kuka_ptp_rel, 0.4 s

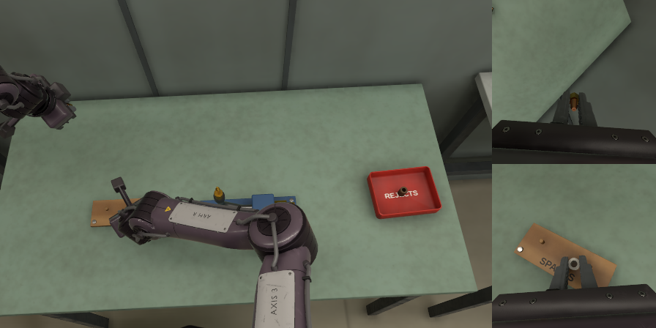R joints 71 -1 -114 77 -30 -30 -70, 465 183 36, 39 41 -83, 73 -69 0, 16. L joints 110 54 -122 92 -56 -11 87, 620 341 228, 46 10 -88, 55 75 37, 13. Torso joints 804. Base. Camera 172 -189 1052, 42 10 -90, 20 -98 -2

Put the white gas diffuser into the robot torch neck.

R: PTP_REL {A1 2.15, A2 1.57, A3 2.51, A4 3.84, A5 -3.75, A6 -1.07, A7 2.30}
R: GRIP(13.0)
L: GRIP(0.0)
